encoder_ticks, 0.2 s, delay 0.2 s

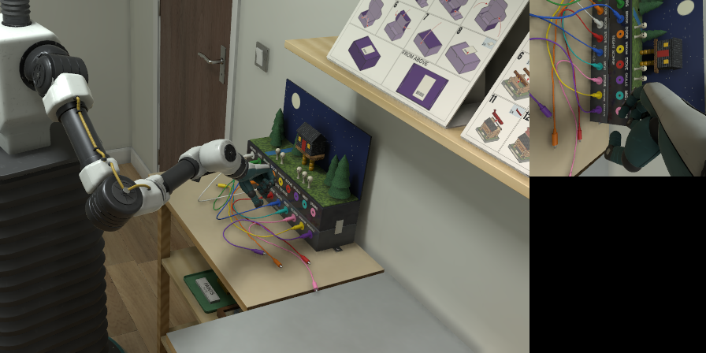R joints -15 55 117 25 -48 -14, 444 -443 174, 33 -49 -81, 83 56 0, 11, tips 17 29 106, 17 66 107, 7 43 74, -10 40 66, -21 39 59. Torso joints 424. Base. Camera -600 -1554 1067, 60 65 -47, 76 -65 8
1875,2677,3383,2332,1506,1891,11,17,29,106,17,66,107,7,43,74,-10,40,66,-21,39,59,424,0,0,2048

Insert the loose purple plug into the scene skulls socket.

1921,2462,3281,2230,1515,1767,11,17,29,106,17,66,107,7,43,74,-10,40,66,-21,39,59,424,0,0,2048
